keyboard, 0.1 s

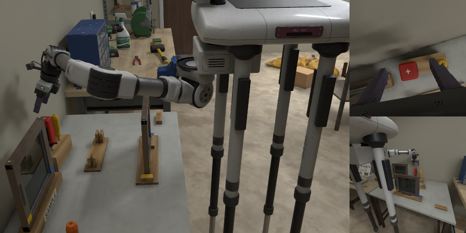R -536 570 1240, -42 91 2, 4 -1 100, 75. Base. Camera 852, -1 45 89, 100 1 0

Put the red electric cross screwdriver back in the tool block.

esc
